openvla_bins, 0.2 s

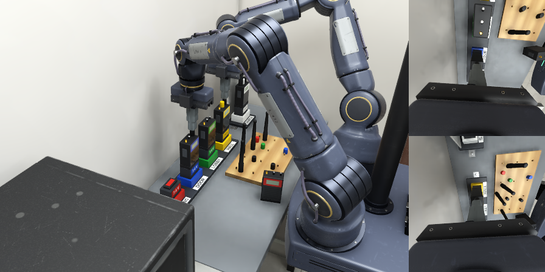R 68 -137 1322, -1 85 52, 90 23 -37, 0. L -35 -31 1149, -1 85 52, 90 24 -38, 0. Base. Camera 763, 1 -86 -52

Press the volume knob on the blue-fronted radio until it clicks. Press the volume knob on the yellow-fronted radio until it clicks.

128 132 131 128 128 128 1 128 132 130 128 128 128 0 128 128 128
